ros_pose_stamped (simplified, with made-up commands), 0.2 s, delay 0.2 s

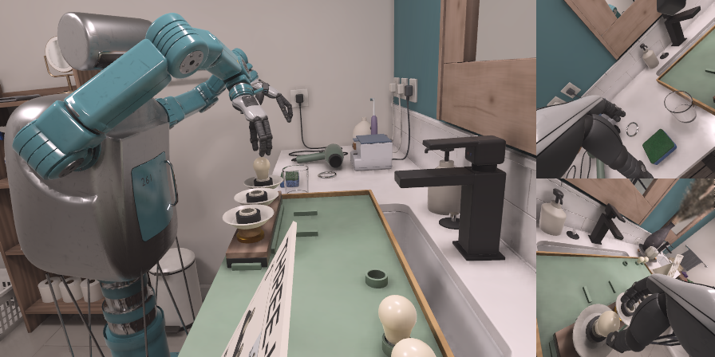R 425 53 191, 0 1 -100, 45 -89 -1, 55, tips 14 12 124, 24 82 125, 7 82 126. L 428 333 227, 0 0 -100, -100 0 0, 96, tips 15 12 123, 21 -106 124, 4 -106 125. Base. Camera 567 -836 368, -14 95 -28, 99 11 -9
right_pose: {position: {x: 0.4254, y: 0.0527, z: 0.1910}, orientation: {x: -0.972, y: -0.234, z: -0.001, w: 0.004}}
right_gripper: {position: 0.0549}
right_thumb: {thumb_x: 0.0144, thumb_y: 0.0120, thumb_z: 0.1242}
right_index: {index_x: 0.0237, index_y: 0.0816, index_z: 0.1255}
right_middle: {middle_x: 0.0068, middle_y: 0.0820, middle_z: 0.1258}
left_pose: {position: {x: 0.4282, y: 0.3333, z: 0.2268}, orientation: {x: 0.707, y: -0.707, z: 0.000, w: 0.000}}
left_gripper: {position: 0.0960}
left_thumb: {thumb_x: 0.0152, thumb_y: 0.0120, thumb_z: 0.1231}
left_index: {index_x: 0.0212, index_y: -0.1057, index_z: 0.1242}
left_middle: {middle_x: 0.0041, middle_y: -0.1062, middle_z: 0.1253}
base: {forward: 0.0000, left: 0.0000, turn_left: 0.000}

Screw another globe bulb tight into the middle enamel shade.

right_pose: {position: {x: 0.4602, y: -0.0247, z: 0.2097}, orientation: {x: -0.970, y: -0.241, z: 0.000, w: 0.002}}
right_gripper: {position: 0.0566}
right_thumb: {thumb_x: 0.0147, thumb_y: 0.0107, thumb_z: 0.1242}
right_index: {index_x: 0.0238, index_y: 0.0817, index_z: 0.1255}
right_middle: {middle_x: 0.0068, middle_y: 0.0830, middle_z: 0.1257}
left_pose: {position: {x: 0.4281, y: 0.3332, z: 0.2266}, orientation: {x: 0.707, y: -0.707, z: 0.000, w: 0.000}}
